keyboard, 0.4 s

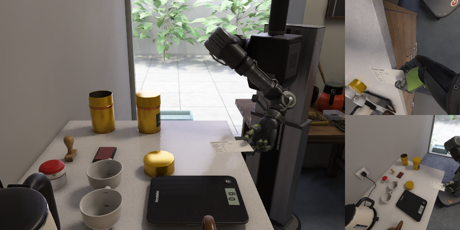R 243 454 831, -75 0 -66, 0 100 0, 27, tips 16 29 113, 25 71 114, 7 72 114, -12 46 64, -26 44 58. Camera 453, 0 39 92, 100 0 0

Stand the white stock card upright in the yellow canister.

> r1 x5 thumb 0 3 0 index 0 -4 0 middle 0 -4 0
